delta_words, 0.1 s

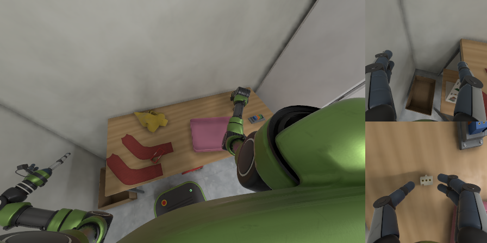R 438 758 649, 34 94 4, 19 -3 -98, 45, tips 0 -32 145, 12 31 146, -12 31 146. L -690 649 176, -39 51 76, 89 2 45, 126, tips 0 75 145, 12 -74 147, -12 -74 147. Base. Camera 821, 0 84 55, 100 0 0

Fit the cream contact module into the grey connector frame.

R right 2 down 7 open 1t500500500i500500500m500500500 L tipaway 0 B500500500
